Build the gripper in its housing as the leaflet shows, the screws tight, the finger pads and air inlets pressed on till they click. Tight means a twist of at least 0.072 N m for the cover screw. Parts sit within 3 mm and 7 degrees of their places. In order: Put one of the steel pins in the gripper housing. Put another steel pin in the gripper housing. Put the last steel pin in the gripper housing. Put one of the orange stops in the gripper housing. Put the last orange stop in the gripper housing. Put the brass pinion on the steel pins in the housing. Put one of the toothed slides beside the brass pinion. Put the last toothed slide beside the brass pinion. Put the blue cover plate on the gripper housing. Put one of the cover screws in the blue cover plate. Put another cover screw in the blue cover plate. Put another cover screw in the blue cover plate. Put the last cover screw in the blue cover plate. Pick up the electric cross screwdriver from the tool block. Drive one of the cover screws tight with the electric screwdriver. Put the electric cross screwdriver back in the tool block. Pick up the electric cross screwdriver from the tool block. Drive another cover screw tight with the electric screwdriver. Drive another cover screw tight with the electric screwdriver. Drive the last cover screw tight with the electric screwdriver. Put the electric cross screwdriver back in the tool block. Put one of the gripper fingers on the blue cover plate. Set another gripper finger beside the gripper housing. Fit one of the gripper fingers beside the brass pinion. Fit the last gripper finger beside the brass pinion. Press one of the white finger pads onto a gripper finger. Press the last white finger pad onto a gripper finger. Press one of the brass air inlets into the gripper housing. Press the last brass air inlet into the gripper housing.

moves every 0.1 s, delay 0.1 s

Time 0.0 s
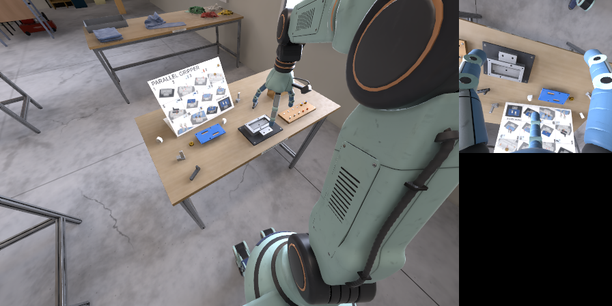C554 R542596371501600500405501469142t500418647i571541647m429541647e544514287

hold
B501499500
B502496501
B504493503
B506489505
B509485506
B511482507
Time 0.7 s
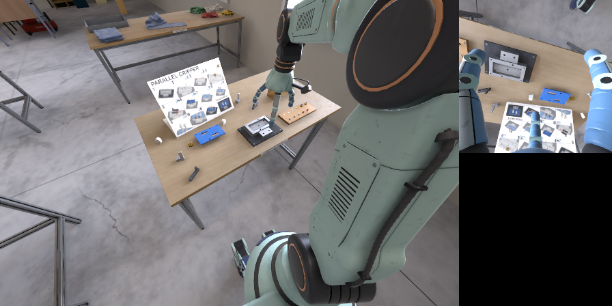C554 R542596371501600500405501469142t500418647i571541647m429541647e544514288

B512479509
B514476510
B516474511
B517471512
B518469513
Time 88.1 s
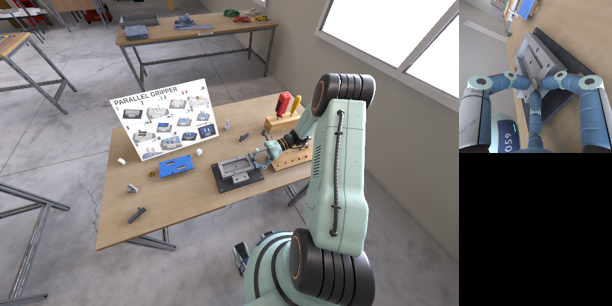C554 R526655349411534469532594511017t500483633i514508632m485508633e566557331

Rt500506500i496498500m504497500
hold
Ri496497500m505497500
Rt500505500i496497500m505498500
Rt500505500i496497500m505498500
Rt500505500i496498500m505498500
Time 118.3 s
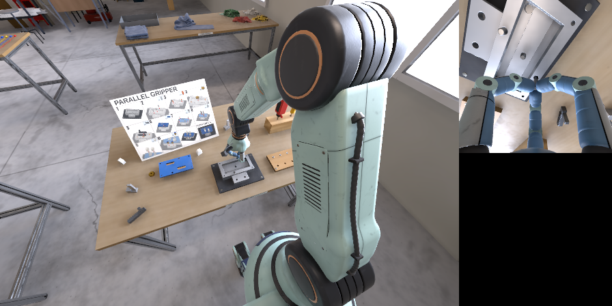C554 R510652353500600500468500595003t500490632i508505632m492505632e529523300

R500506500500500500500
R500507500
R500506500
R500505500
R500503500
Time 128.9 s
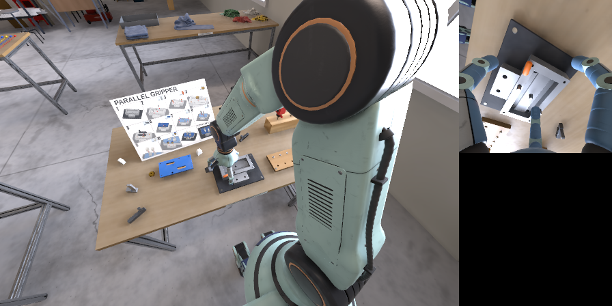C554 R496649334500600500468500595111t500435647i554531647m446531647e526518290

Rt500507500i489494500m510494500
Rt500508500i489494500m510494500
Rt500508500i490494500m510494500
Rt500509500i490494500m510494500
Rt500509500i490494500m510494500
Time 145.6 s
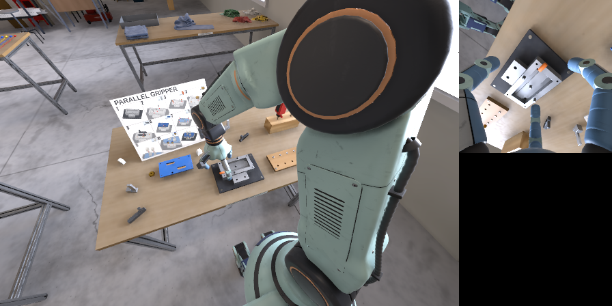C554 R492634330515599491450515585099t500438646i548528647m452528647e525516285

R501498495494489491500t500508500i490494498m510494498
R502498495494489492500t500508500i490494494m510494494
R502499496495489492500t500508500i490494490m510494490
R502499497496489492500t500508500i489494488m511494488
R502500497495489491500t500512494i490494491m510494491
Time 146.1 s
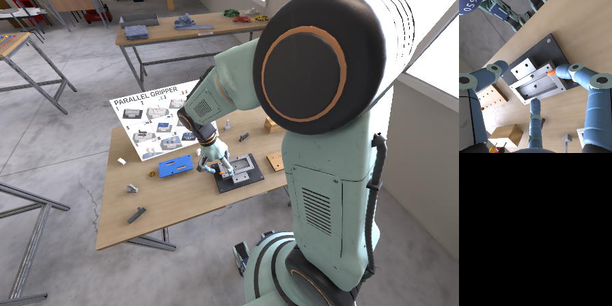C554 R493633327532594487437532570066t500451647i532518639m468518639e519519288

R502500498495489491500t500512491i490495495m510495495
R502501498495489491500t500512489i491495499m509495499
R502500498496489491500t500512491i490495500m510495500
R502501499496490491500t500510494i495497500m505497500
R502501499496490491500t500507497i496498499m504497499
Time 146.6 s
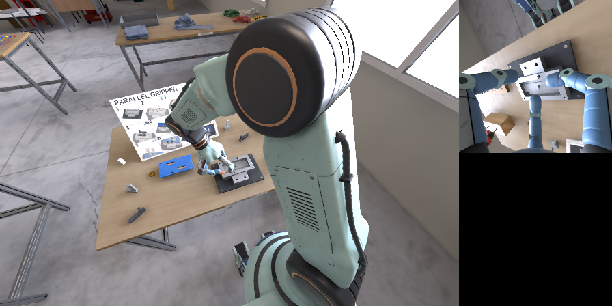C554 R495632326550585487430549553033t500469634i518511633m482511633e512523290

R501501500496490491500t500505499
R500501501496490491500t500504500
R501502501496490491500t500506500i499499500m501500500
R500501501496490491500t500504499i497498498m503499498
R500501501496490490500t500509496i489493493m511494493
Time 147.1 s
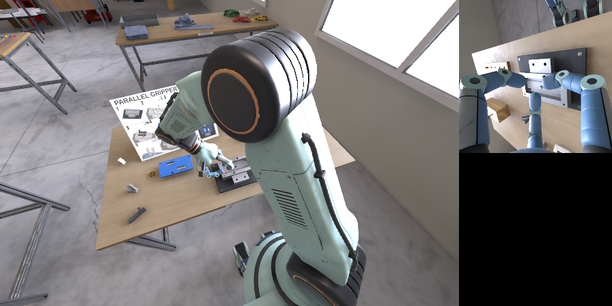C554 R496633327566575492432564535023t500478632i516509632m484509632e505528292

R499502502497490490500t500502499i497498498m503498498
R498503502497490490500t500507497i491495495m509495495
R498503502497491490500t500499502i506504504m494503504
R497503503497491489500t500499502
R496503503497490489500
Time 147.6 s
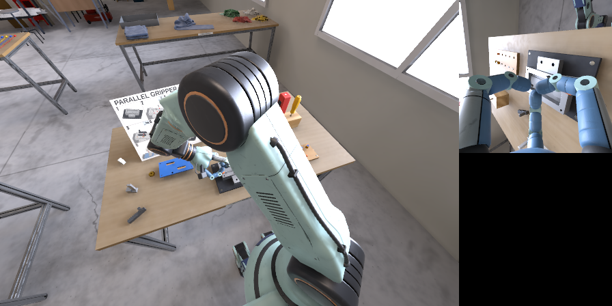C554 R496633328579562500439577519006t500485630i508505628m492505628e498534294

R496504502497490489500
R495505502498491489500
R494506503498491489500
R492507502498490488500
R491509502498490488500
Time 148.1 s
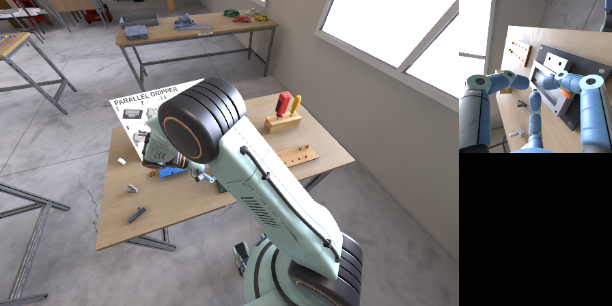C554 R493635330590542513457590504019t500482632i515509632m485508632e486545294

R490512501498491488500
R490515501499491488500
R490522501500492488500
R489531500500492489500
R492532500500494492500
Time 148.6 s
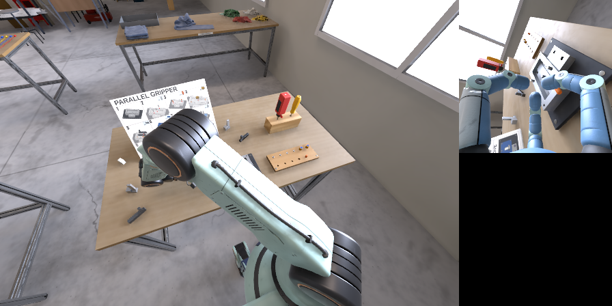C554 R488642331594524526477597496019t500482632i515509632m485508632e477558294

R496525499
R499516499
hold
hold
hold
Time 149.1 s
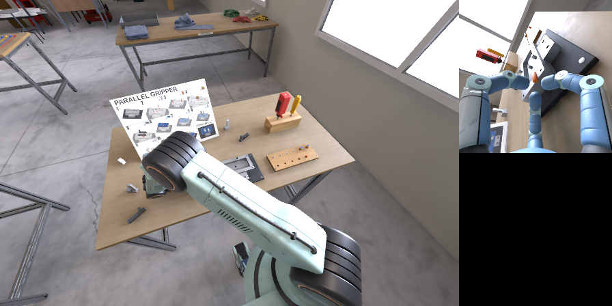C554 R486653331594517531484599495019t500482632i515509632m485508632e471570294

R503501502499499500500
R506501504
R508501505
R509502504
R507501503
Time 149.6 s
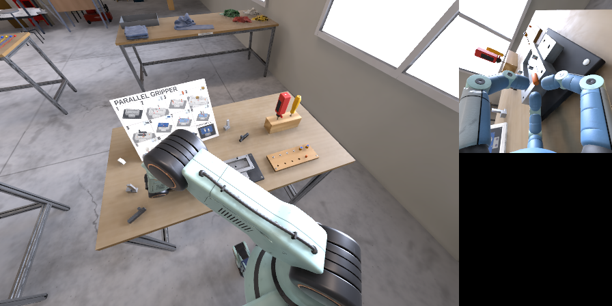C554 R488654332593517532484599494019t500482632i515509632m485508632e472570295

R505501502
R503501501
R501500500
hold
hold
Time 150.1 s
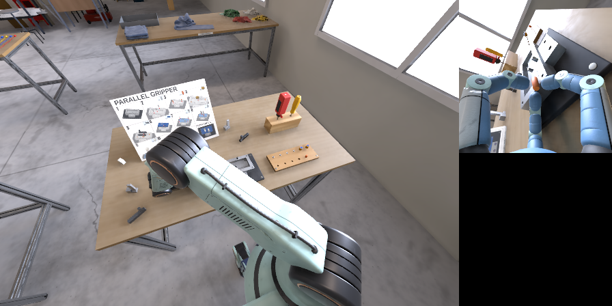C554 R490654333593517532484599494019t500482632i515509632m485508632e473569296

Rt500505500i496498500m504498500
hold
Rt500505500i496498500m504498500
Rt500504500i496497500m504498500
Rt500504500i496497500m504498500
Rt500504500i496497500m504498500
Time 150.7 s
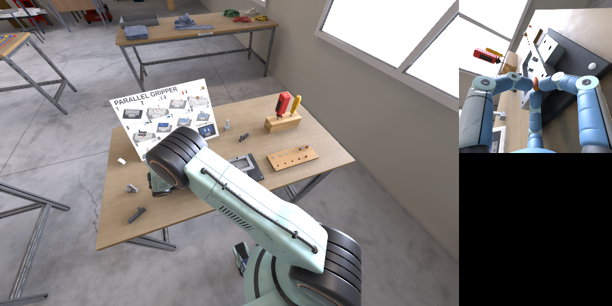C554 R490654333593517532484599494009t500488632i511507632m489506632e473569296

Rt500504500i496498500m504498500
Rt500500499i499500499m501500499
Rt500502498i496498497m504498497
Ri496498496m504498496
hold
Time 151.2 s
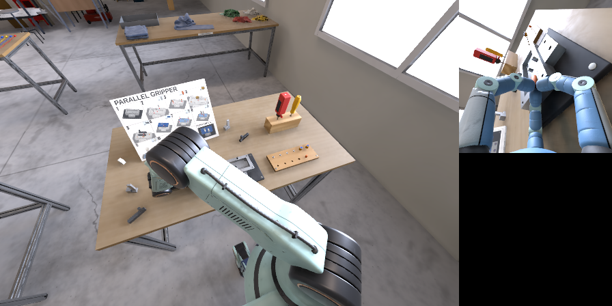C554 R490654333593517532484599494004t500490632i509505633m491505633e473569296

hold
R500497500
R500494500
R500492500
R500492500
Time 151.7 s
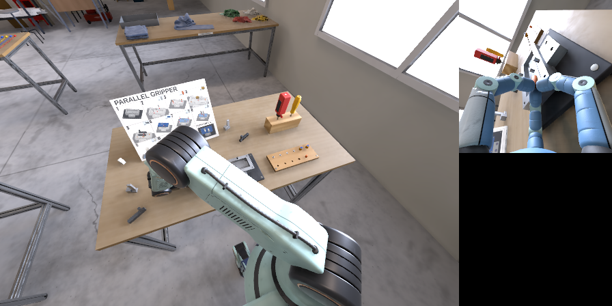C554 R490653333593517532484599494004t500490632i509505633m491505633e473567296

R500492500
R500493500
hold
hold
R500500500
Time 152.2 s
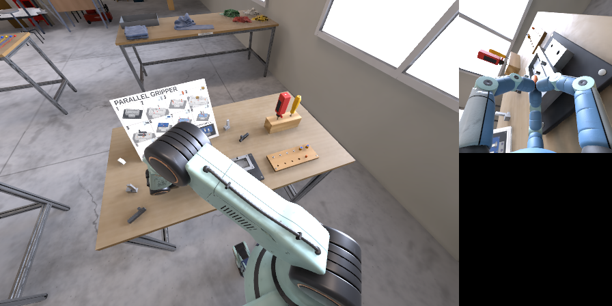C554 R490649333593517532484599494004t500490632i509505633m491505633e474565296

hold
R501499500
R502493500499501501500
R503486500499502503500
R507483499500505508500
R512485499501509512500
R513488498501510513500
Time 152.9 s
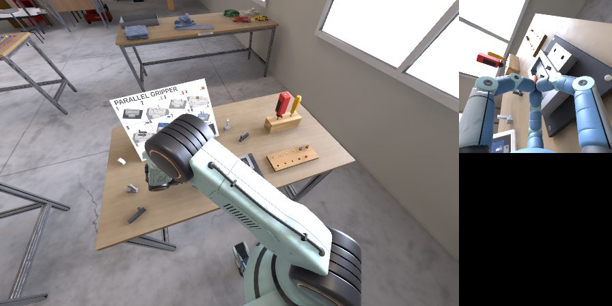C554 R492645333593523528478597494004t500490632i509505633m491505633e478558296

R513492497501511514500
R511496496502511514500
R509497496502511514500
R507498496502512513500
R507499496503512513500
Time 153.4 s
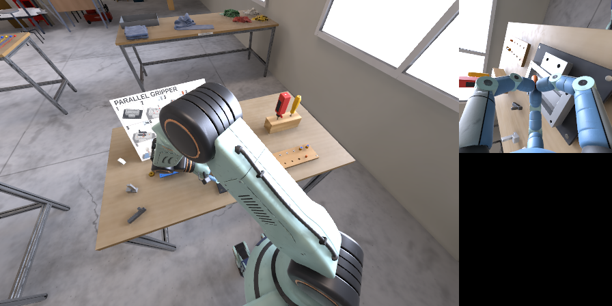C554 R499641331588546511453588505004t500490633i509505633m491505633e489544297

R505499496503512513500
R504499496503512513500
R502500497504511512500
R502500497504512512500
R501500497504512512500
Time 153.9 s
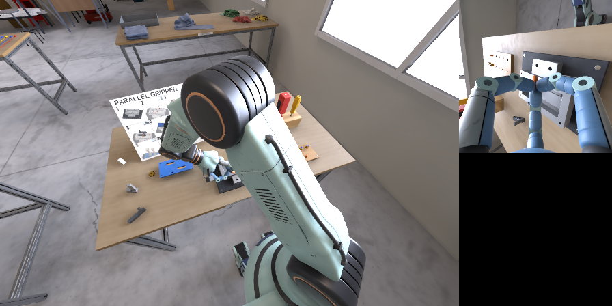C554 R501642328575566497436574523004t500490633i509505633m491505633e499535296

R500499498504512511500
R499499499504512511500
R499499499505512511500
R498499499505512511500
R498499500505512511500
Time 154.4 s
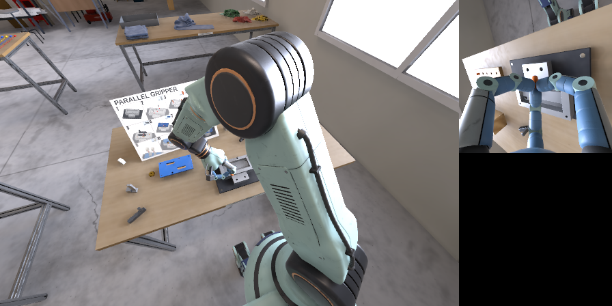C554 R500642326557581488430556544004t500490633i509505633m491505633e509528295

R498499501505512510500
R497499502505513510500
R497499503505513510500
R497499504506513510500
R497498504506513510500
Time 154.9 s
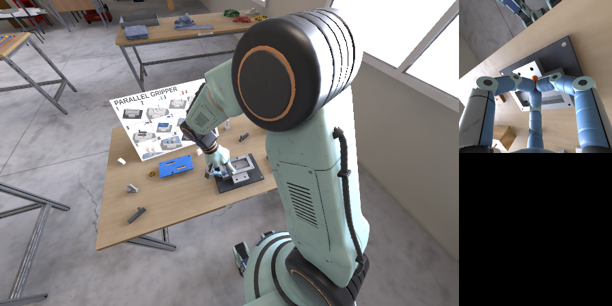C554 R498642327535593486435535567004t500490633i509505633m491505633e518521291

R497499505506513510500
R497499506506513510500
R498499507506513509500
R498501507507513509500
R498503508507514509500
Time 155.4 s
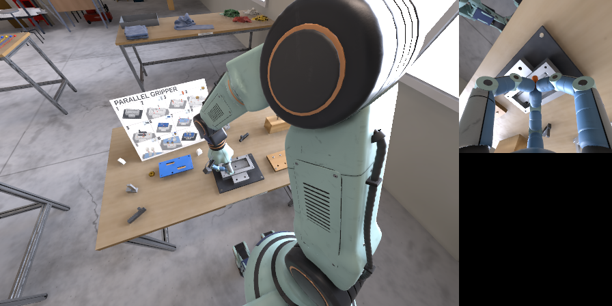C554 R496642331515599491450515585004t500490633i509505633m491505633e525517288

R500507509506513509500
R500511509506512508500
R500515505504508505500
R500516502502503502500
R500510501501501501500
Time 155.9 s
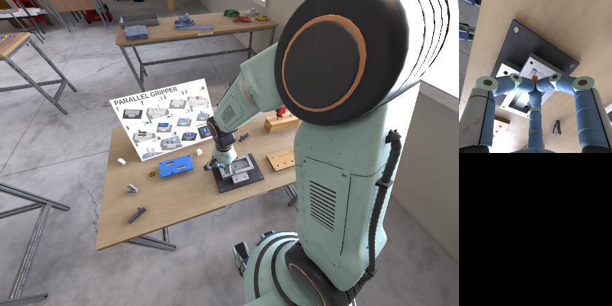C554 R495648335501600499467501595004t500490633i509505633m491505633e525518290

hold
hold
R501506499
R502511499
R501512499
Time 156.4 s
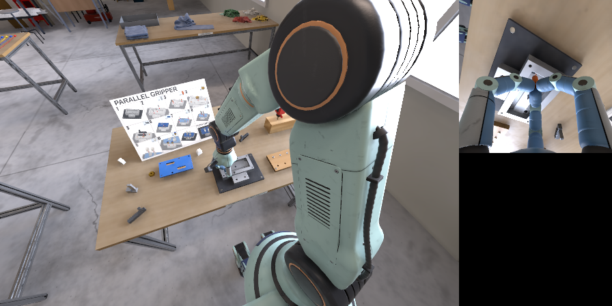C554 R496651335500600500468500595004t500490633i509505633m491505633e525519292

R501511499
R500508500
R500506500
R500503500
hold
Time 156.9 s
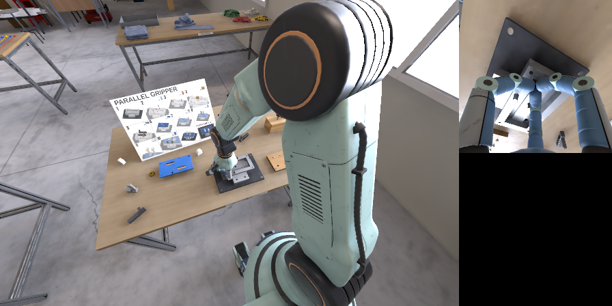C554 R496655334500600500468500595004t500490633i509505633m491505633e523521294

hold
Rt500501499i498499499m502499499
Rt500500499i499500500m501500500
Rt500498500i502501500m498501500
Rt500495500i504502500m496502500
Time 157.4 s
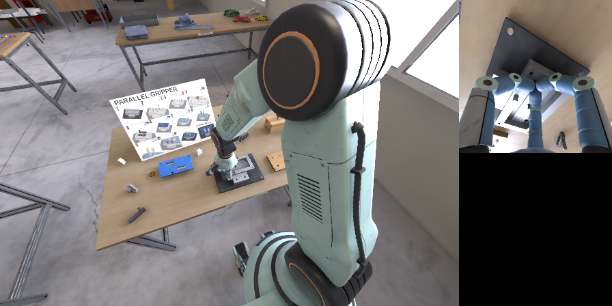C554 R496656334500600500468500595004t500490632i509505633m491505633e523521294

Rt500492501i507504500m493504500
Rt500494500
hold
hold
R500497500
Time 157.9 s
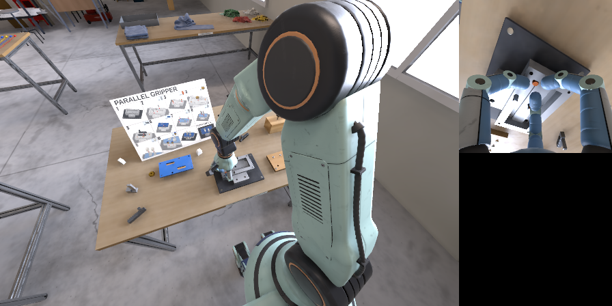C554 R496656334500600500468500595019t500482632i515509633m485509633e523521294

R500490500
R500483500
R500478500
R504480501
R512490503
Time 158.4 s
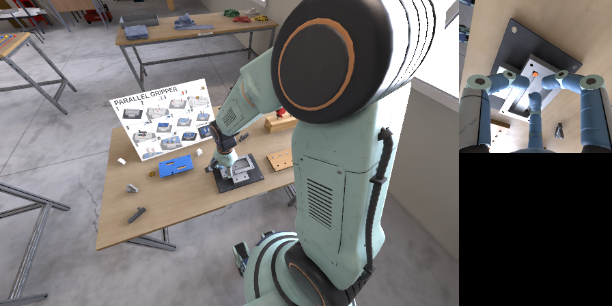C554 R496647335500600500468500595020t500482632i516509633m484509633e527517288

R524498506
R537500510
R546500512
R549500512
R550500512
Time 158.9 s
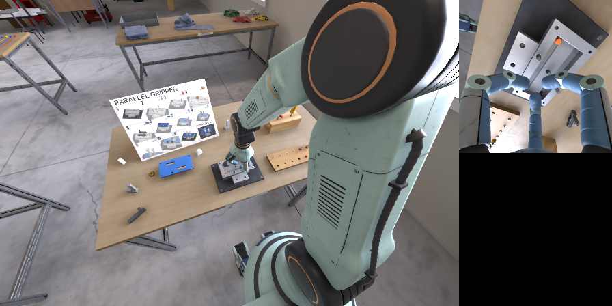C554 R514646339499600500468500595020t500482632i516509633m484509633e533516288

R551500512
R552500513
R552500513
R551501513
R551501513
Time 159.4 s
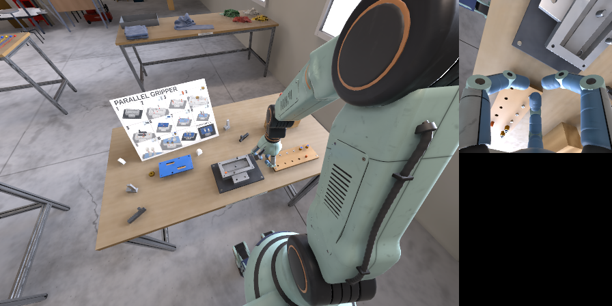C554 R542646345499600500468500595020t500482632i516509633m484509633e542515291

R551500512
R551500513
R551500513
R551500513
R551501512
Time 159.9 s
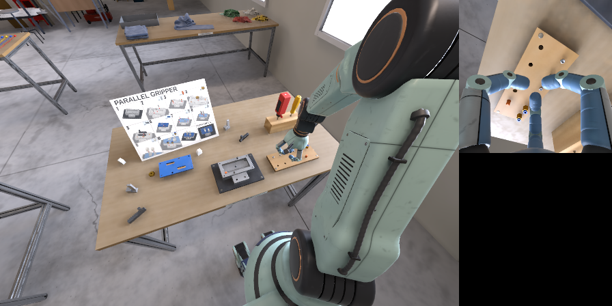C554 R573646352499600499468500595020t500482632i516509633m484509633e555519297

R550501513
R547500512
R539500510
R526504506
R512510503
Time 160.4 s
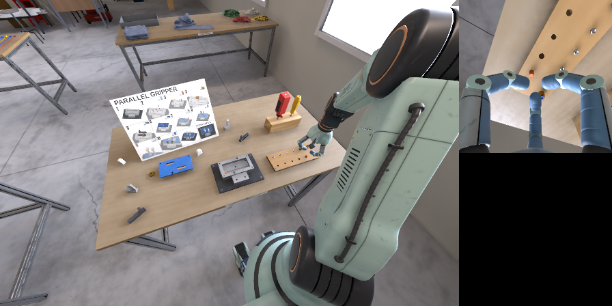C554 R596647358499600499468500595020t500482632i516509633m484509633e565525303

R504514502501500499500
R501516501
R500512500
R500505500
hold
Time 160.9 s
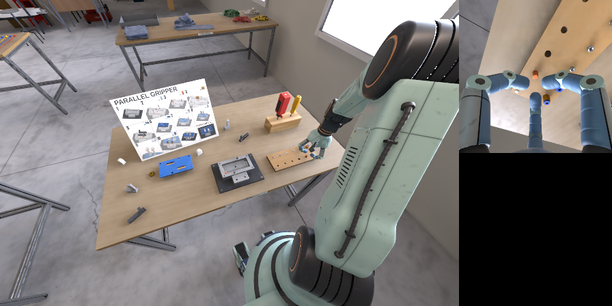C554 R597653358500600500468500595020t500482632i516509633m484509633e567527306

hold
R500507500
R500513500500501500500
R500514500
R500513499
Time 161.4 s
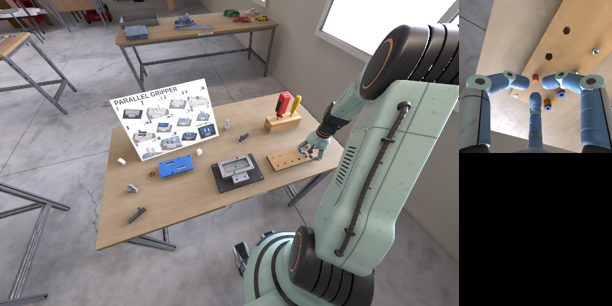C554 R597657358500600500469500595020t500482632i516509633m484509633e568529309

R500508499
R500502500
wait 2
Rt500505500i495498500m505497500
hold
Rt500505500i495497500
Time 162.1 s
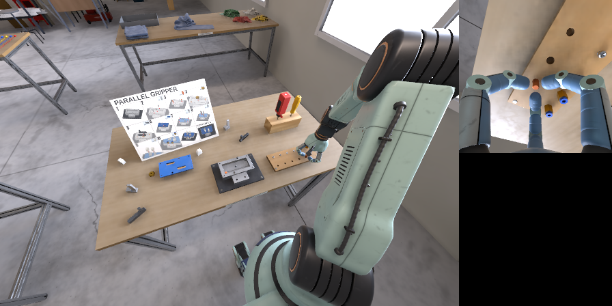C554 R597659358500600500468500595016t500484632i514508633m486508633e568530310

Rt500504500i496497499m505497499
Rt500504500i496497500m505497500
Rt500504500i496497500
Rt500504500i496498500m502499500
Rt500501499i498499498m502499498
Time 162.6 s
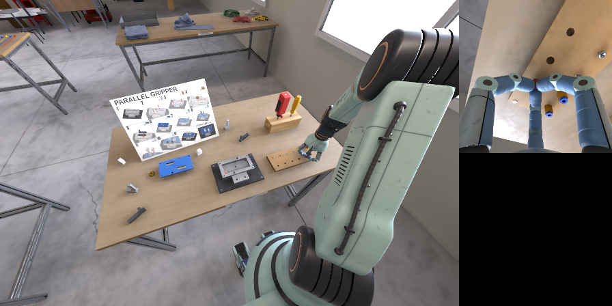C554 R597659358500600500468500595004t500490633i509505633m491505633e568530310

Rt500503497i495497495m505497495
Rm506496495
R500498500m505497496
R500493500
R498488500
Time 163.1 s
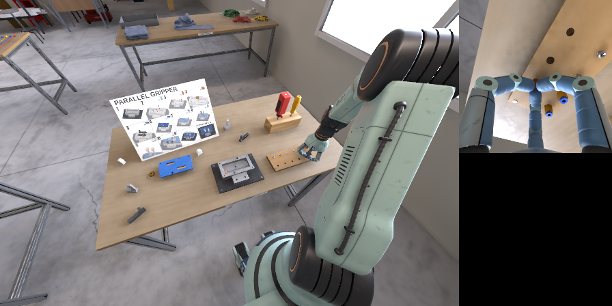C554 R597659358500600500468500595004t500490633i509505633m491505633e568530309

R496484500500501500500
R486483499499503500500
R471483498499507500500
R458486497500510500500
R451488496500511500500
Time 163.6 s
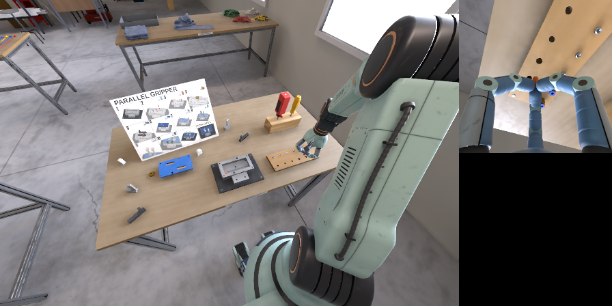C554 R588650357500600500476500597004t500490633i509505633m491505633e560523303

R449491496500511501500
R448493496500511501500
R448494496499512501500
R447495496499512501500
R447497496500512501500
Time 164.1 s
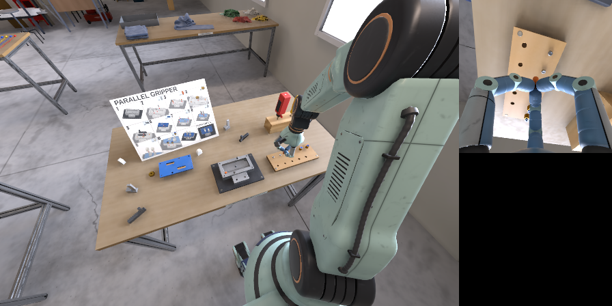C554 R562646356501600500495500600004t500490633i509505633m491505633e550519298

R448498496500512501500
R448499495500511501500
R447500496500511501500
R450502496499511501500
R456505497499510501500
